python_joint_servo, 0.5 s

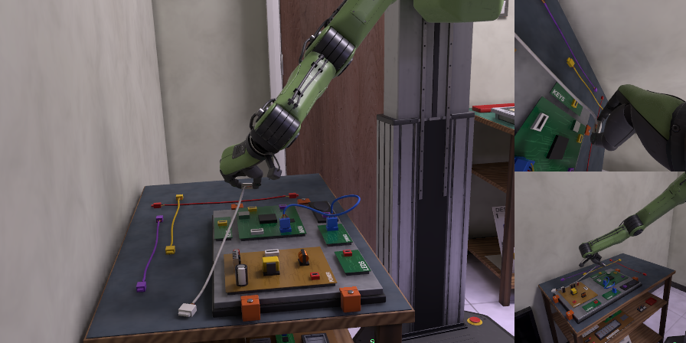R joints 21 46 35 -102 67, 217 -625 912, -60 32 -73, -47 -88 0, 11, tips 15 27 124, 15 61 125, 6 45 63, -10 43 56. Torso joints 848. Base. Camera 1372 -864 1271, -94 22 -27, 24 97 -5
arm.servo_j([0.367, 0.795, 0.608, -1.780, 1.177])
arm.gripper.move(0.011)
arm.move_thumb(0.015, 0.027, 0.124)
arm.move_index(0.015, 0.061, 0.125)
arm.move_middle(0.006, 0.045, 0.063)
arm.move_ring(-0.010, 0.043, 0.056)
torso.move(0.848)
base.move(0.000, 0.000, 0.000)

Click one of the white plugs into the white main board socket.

arm.servo_j([0.366, 0.793, 0.605, -1.776, 1.179])
arm.gripper.move(0.000)
arm.move_thumb(0.018, 0.047, 0.118)
arm.move_index(0.019, 0.043, 0.118)
torso.move(0.851)
